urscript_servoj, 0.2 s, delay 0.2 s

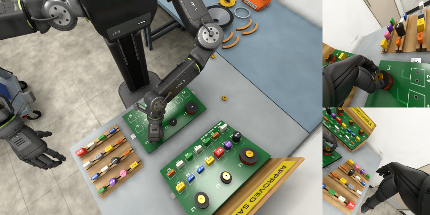R joints 24 101 -20 115 -88 53 -164, 455 -410 245, 0 0 -100, 99 14 0, 81, tips 13 -10 103, 18 89 104, 3 90 105, -11 90 102, -24 88 86. L joints 77 5 -99 80 46 -55 60, 538 -124 40, 0 0 -100, -85 52 0, 17, tips 15 -23 103, 19 -54 105, 4 -52 104, -9 -36 47, -18 -35 43. Torso joints 742. Base. Camera 658 -136 702, -32 15 -94, 48 88 -2
servoj([0.4105, 1.7713, -0.3439, 2.0126, -1.5430, 0.9278, -2.8625]) # right
rq_move(0) # right
set_thumb([0.013, -0.010, 0.103]) # right
set_index([0.018, 0.089, 0.104]) # right
set_middle([0.003, 0.090, 0.105]) # right
set_ring([-0.011, 0.090, 0.102]) # right
set_little([-0.024, 0.088, 0.086]) # right
servoj([1.3353, 0.0869, -1.7328, 1.3992, 0.7950, -0.9546, 1.0467]) # left
rq_move(200) # left
set_thumb([0.015, -0.023, 0.103]) # left
set_index([0.019, -0.054, 0.105]) # left
set_middle([0.004, -0.052, 0.104]) # left
set_ring([-0.009, -0.036, 0.047]) # left
set_little([-0.018, -0.035, 0.043]) # left
set_torso([0.742])
set_base([0.000, 0.000, 0.0000])

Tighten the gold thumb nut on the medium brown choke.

servoj([0.4066, 1.7671, -0.3378, 2.0148, -1.5493, 0.9320, -2.8572]) # right
servoj([1.3637, 0.1225, -1.7586, 1.3558, 1.0476, -0.7456, 0.6075]) # left
rq_move(252) # left
set_thumb([0.007, -0.050, 0.092]) # left
set_index([0.018, -0.036, 0.099]) # left
set_middle([0.005, -0.041, 0.099]) # left
set_base([0.000, 0.000, -0.0008])
